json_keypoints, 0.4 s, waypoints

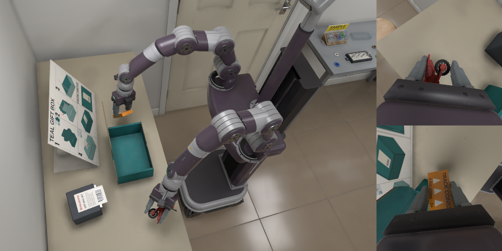R 547 -168 122, 15 13 -98, -91 -37 -19, 54. L 504 328 100, 43 39 -82, 66 -75 -1, 59. Base. Camera 620 619 1270, -26 -48 -84, -95 28 14
{"right": {"points": [528.8, -183.7, 239.4, 581.1, -153.9, 129.1, 513.8, -181.6, 114.7]}, "left": {"points": [452.3, 281.8, 198.1, 529.9, 298.9, 100.0, 477.8, 357.7, 100.5]}, "base": [0.0, 0.0, 0.000]}

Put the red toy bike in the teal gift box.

{"right": {"points": [499.2, -160.0, 257.9, 556.0, -140.6, 149.0, 510.7, -185.9, 136.8]}, "left": {"points": [441.9, 289.7, 226.6, 518.0, 276.6, 128.4, 498.5, 342.9, 128.8]}, "base": [-0.1, 0.0, 0.000]}
